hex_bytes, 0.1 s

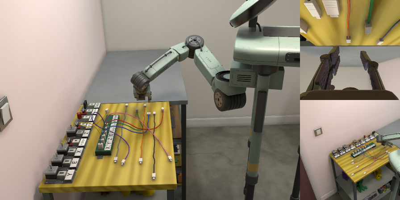R -69 682 1514, 1 68 73, -100 -1 2, 50. Base. Camera 754, -2 42 91, 100 5 0

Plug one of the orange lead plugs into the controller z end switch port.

7F77EA8177FE7CE7FD955800800800
